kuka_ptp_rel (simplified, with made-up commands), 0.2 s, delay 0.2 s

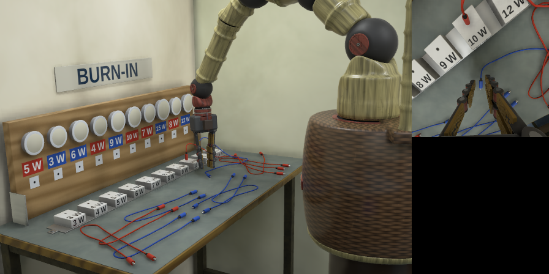R joints 38 49 26 71 3 38 -165, 542 -389 830, -5 8 -100, -82 -57 0, 26. Torso joints 336. Base. Camera 238 1284 1309, 17 -96 -22, -98 -17 -3

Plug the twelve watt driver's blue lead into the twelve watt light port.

PTP_REL {A1 0.18, A2 1.14, A3 0.37, A4 -0.48, A5 0.33, A6 -0.99, A7 1.52}
GRIP(18.8)
